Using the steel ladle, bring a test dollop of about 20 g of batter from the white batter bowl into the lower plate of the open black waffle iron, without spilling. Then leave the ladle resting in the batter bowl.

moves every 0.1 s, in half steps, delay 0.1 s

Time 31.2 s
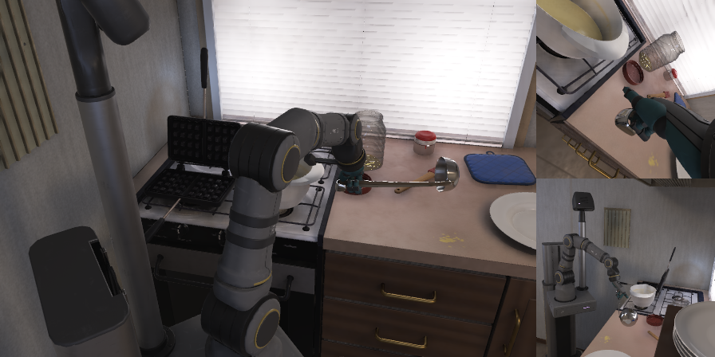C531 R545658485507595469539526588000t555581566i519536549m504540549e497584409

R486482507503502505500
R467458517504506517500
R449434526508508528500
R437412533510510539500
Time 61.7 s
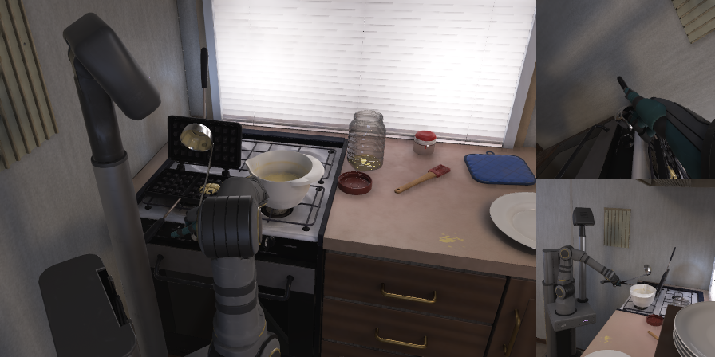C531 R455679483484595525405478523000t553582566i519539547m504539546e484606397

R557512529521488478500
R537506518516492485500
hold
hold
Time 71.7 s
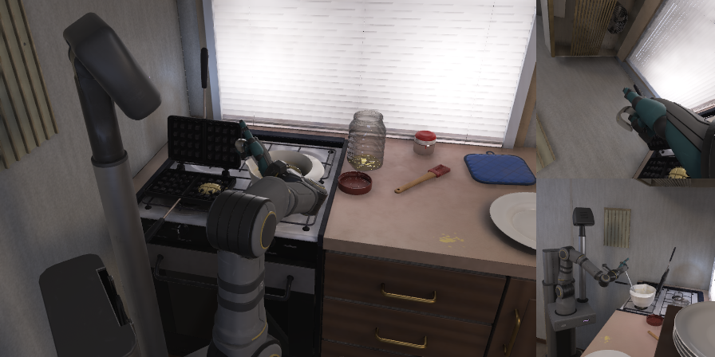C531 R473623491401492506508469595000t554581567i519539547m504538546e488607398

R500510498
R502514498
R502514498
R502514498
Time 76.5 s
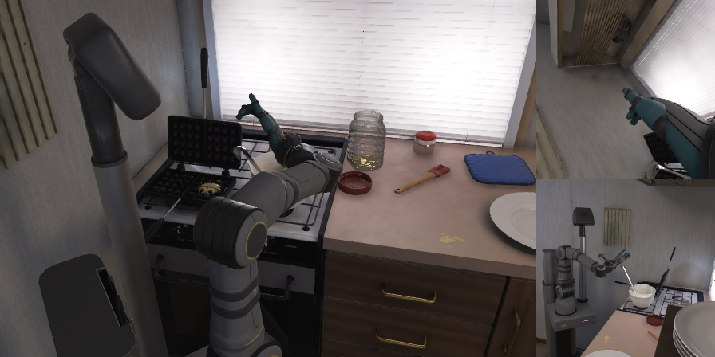C531 R480605486401492506509469595000t554581567i519568588m504571593e484606393

R523460487
R512480492
hold
hold
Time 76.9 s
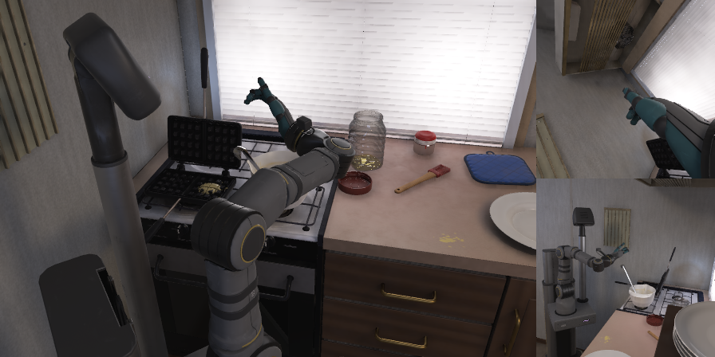C531 R484597483401492506509469595000t554581567i519568588m504571593e484606392

hold
hold
hold
hold
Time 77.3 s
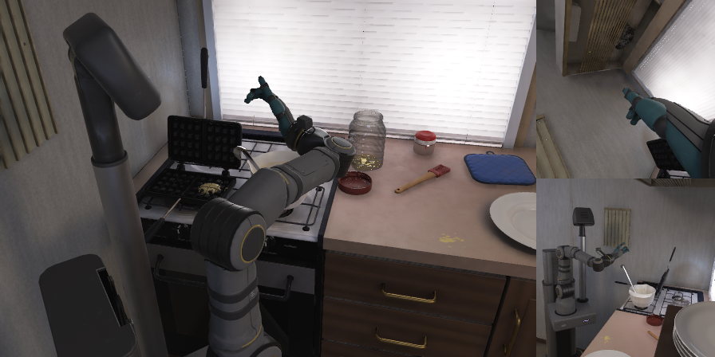C531 R485596483401492506509469595000t554581567i519568588m504571593e484606392

hold
hold
hold
hold
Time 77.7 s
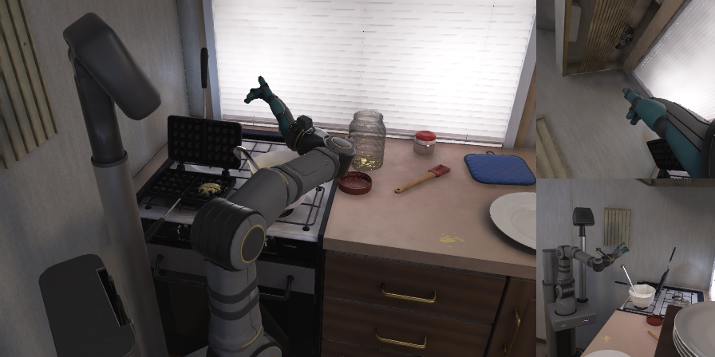C531 R484596483401492506509469595000t554581567i519568588m504571593e484606392

hold
hold
hold
hold
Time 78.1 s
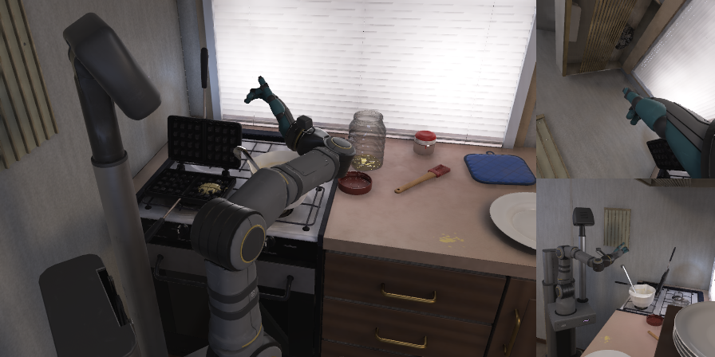C531 R484596483401492506509469595000t554581567i519568588m504571593e484606392

hold
hold
hold
hold
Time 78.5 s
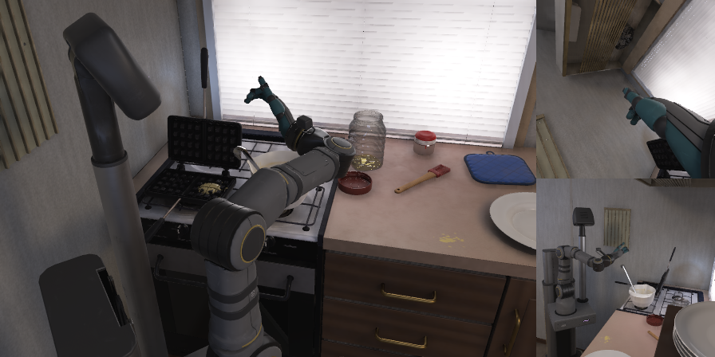C531 R484596483401492506509469595000t554581567i519568588m504571593e484606392

done
